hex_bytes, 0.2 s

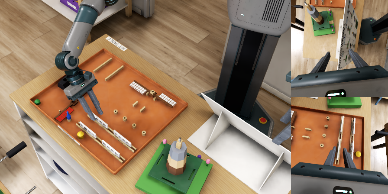R -196 1180 896, 38 87 -33, -67 1 -74, 30. L 428 910 635, -19 98 10, 48 0 88, 80. Base. Camera 2042, 0 77 64, 100 -1 0

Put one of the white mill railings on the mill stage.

7AF80E889800800800C398008008008008008005F3800800800
